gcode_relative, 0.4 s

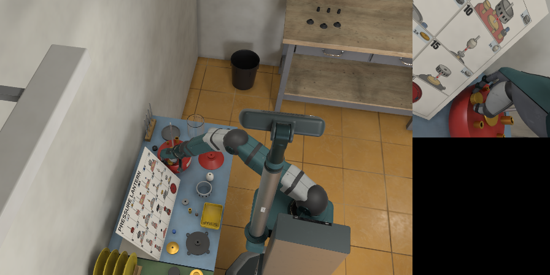R 332 634 89, 18 -3 -98, 17 99 0, 7, tips 9 29 124, 29 58 124, 6 44 68. Base. Camera -653 229 1763, 57 13 -81, 21 -98 0

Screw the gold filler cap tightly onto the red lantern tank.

G91 G1 X1.4 Y0.1 Z-0.3 A1.3 B7.7 C-10.9 S0.0
M100 (thumb) 3.5 -2.1 0.8
M100 (index) -0.8 1.2 0.9
M100 (middle) 0.0 0.1 -3.8
M100 (base) -0.1 0.0 0.1
